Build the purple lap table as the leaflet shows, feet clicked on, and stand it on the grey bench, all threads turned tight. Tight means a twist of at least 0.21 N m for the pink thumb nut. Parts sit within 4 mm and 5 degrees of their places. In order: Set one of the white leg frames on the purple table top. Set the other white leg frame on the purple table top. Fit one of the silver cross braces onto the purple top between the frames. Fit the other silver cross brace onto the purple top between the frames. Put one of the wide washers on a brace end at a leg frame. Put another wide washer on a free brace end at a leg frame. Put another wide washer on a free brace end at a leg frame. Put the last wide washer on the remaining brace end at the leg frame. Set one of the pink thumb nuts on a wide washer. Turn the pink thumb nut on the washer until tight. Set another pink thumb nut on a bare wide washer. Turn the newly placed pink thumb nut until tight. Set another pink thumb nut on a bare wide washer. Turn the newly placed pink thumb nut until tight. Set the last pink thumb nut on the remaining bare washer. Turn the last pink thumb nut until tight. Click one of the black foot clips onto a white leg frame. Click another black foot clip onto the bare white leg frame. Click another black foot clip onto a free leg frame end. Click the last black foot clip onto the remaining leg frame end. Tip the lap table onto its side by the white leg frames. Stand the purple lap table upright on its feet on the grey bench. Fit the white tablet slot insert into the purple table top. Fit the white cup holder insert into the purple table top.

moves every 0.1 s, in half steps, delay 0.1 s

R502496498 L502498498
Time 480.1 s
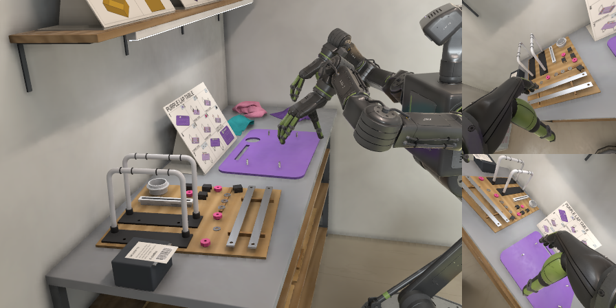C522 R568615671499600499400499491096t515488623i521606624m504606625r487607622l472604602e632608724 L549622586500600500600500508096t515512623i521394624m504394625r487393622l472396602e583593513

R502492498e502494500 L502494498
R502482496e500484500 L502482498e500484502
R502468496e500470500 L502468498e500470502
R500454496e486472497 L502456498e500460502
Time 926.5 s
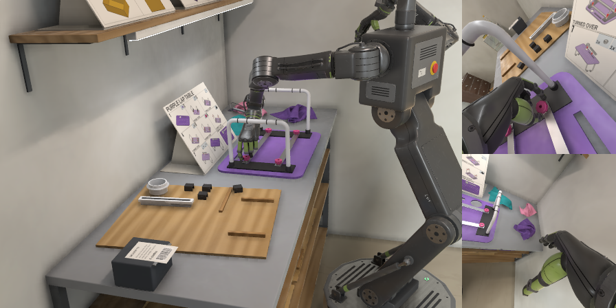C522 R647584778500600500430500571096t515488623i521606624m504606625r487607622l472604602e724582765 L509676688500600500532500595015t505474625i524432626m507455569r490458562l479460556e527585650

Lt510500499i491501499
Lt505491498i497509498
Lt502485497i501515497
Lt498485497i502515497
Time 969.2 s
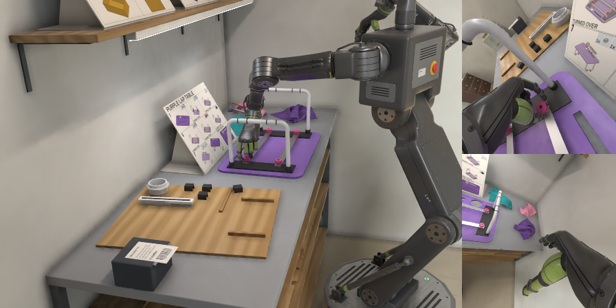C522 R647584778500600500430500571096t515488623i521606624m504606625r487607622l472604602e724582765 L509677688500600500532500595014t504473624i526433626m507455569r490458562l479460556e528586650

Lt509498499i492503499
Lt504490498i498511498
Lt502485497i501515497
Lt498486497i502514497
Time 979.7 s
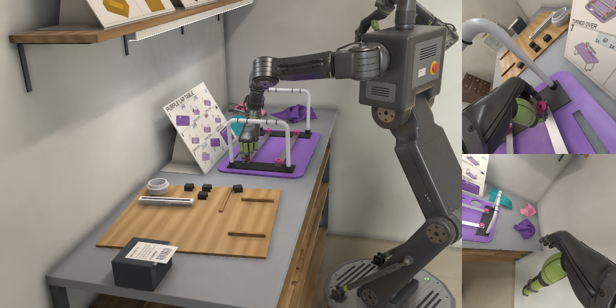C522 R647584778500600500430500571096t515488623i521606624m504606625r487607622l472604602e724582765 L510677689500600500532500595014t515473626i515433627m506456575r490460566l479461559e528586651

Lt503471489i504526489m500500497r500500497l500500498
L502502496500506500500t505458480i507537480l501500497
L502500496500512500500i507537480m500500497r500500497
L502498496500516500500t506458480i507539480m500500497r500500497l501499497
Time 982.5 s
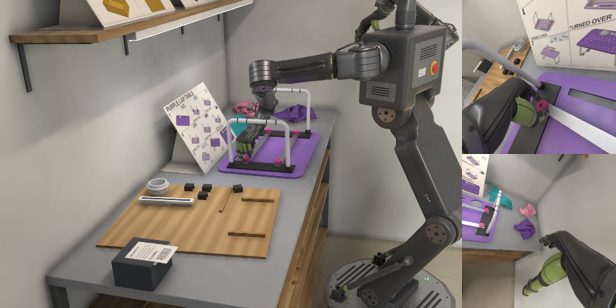C522 R647584778500600500430500571096t515488623i521606624m504606625r487607622l472604602e724582765 L510677689500600500584500554010t520469624i515434625m507455563r490457556l478459551e524586638

L500498498500500500500t491461480i508542477
hold
hold
Lt491462481
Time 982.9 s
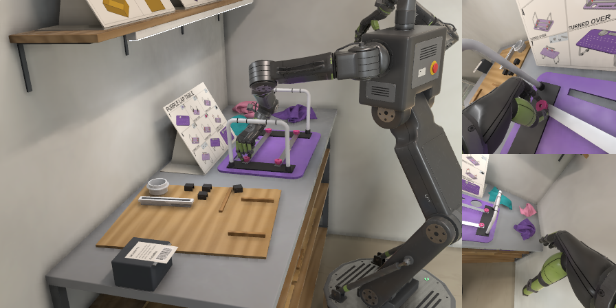C522 R647584778500600500430500571096t515488623i521606624m504606625r487607622l472604602e724582765 L510677689500600500583500555010t519469624i515434625m507455563r490457556l478459551e524587639

hold
Lt494468486i506536484
Lt496487496i503515496
Lt500501500i500499500
Lt500503500i500497500
Lt499504500i500495500
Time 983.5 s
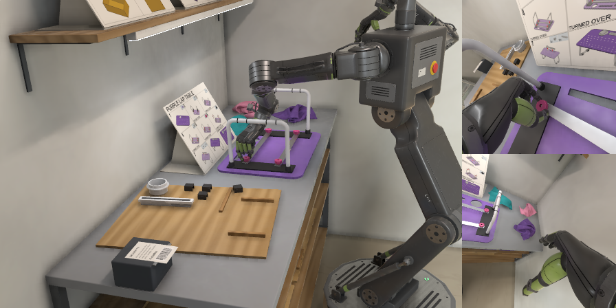C522 R647584778500600500430500571096t515488623i521606624m504606625r487607622l472604602e724582765 L510677689500600500584500555013t520471625i515432626m507455563r490457556l478459551e524587639

Lt497510500i500492500m500501505r500501502l500501503
Lt497509500i500494500m500501506r500502506
Lt497505500i500499500m500500506r500502504l501503504
Li500502500m500500506r500503504l501501504
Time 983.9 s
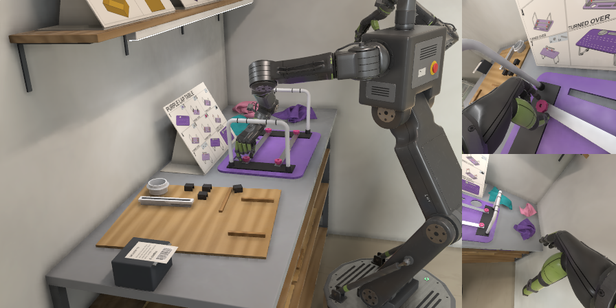C522 R647584778500600500430500571096t515488623i521606624m504606625r487607622l472604602e724582765 L510677689500600500584500554025t517480625i515425626m507456567r490459560l478460554e524586639

Lm500500505r500502503l501501504
Lt499499500m500501504r500501503
Ll500500502
Lr500500502
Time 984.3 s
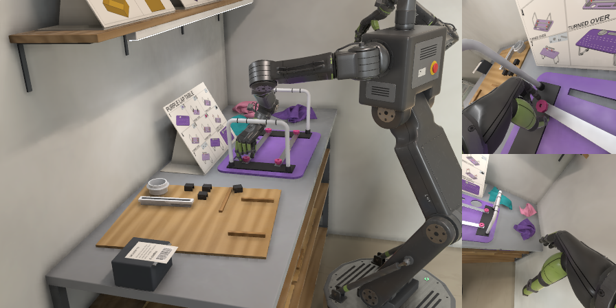C522 R647584778500600500430500571096t515488623i521606624m504606625r487607622l472604602e724582765 L510677689500600500584500554023t515479625i515427626m507457573r490461564l479461559e524586639

L500496498t500501500i500499500r500500502l500500501
L500482498
L500464498m499500501r500499501
L504448504500498500500t500501500
L507438515500496500500
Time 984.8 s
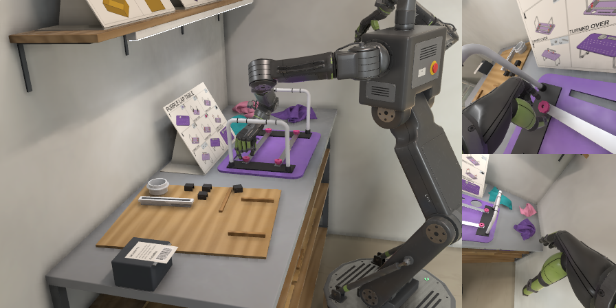C522 R647584778500600500430500571096t515488623i521606624m504606625r487607622l472604602e724582765 L510672689500600500584500554024t515480624i515426626m506457574r490460566l479461559e524583637

L509428533500492500500e502466520
L512416547500490500500e505460535
L505404537500488500500e506456525
L495396512500486500500e502454502
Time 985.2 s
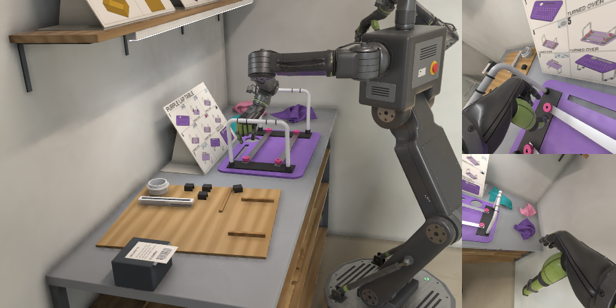C522 R647584778500600500430500571096t515488623i521606624m504606625r487607622l472604602e724582765 L512655697500600500581500559024t515481624i515426626m506457574r490460566l479461559e524575642

L485394487500486500500e498452478
L477398466500488500500e497450464
L471410449502488498500e497454447
L466422435500488498500e500452438
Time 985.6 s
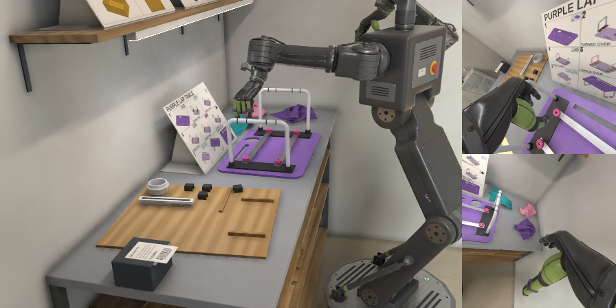C522 R647584778500600500430500571096t515488623i521606624m504606625r487607622l472604602e724582765 L508632693500600500574500567024t515481624i515426626m506457574r490460566l479461559e524564633

L461444418500488500500e501466430
L458468408500486500500e501484422
L457498402500486500500
L457520402500488500500
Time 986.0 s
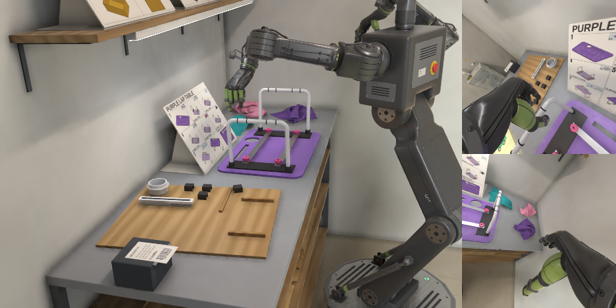C522 R647584778500600500430500571096t515488623i521606624m504606625r487607622l472604602e724583765 L499622675500600501567499574024t515481624i515426626m506457574r490460566l479461559e524560616

L458540408500488500500
L464556414498488500500
L472566431498490502500
L481568450500492502500
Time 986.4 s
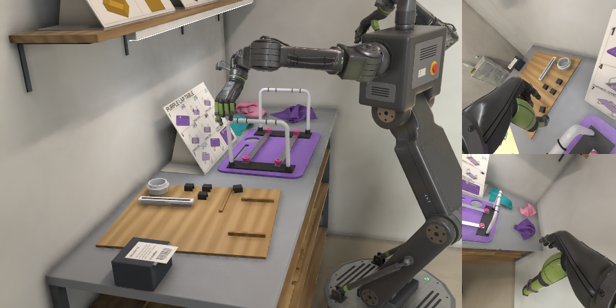C522 R647584778500600500430500571096t515488623i521606624m504606625r487607622l472604602e724583766 L490632655501600500560499580025t515481624i515426626m506457574r490460566l479461559e525567603

L494554477500494502500
L506536501
L509520511500498500500
L507508511
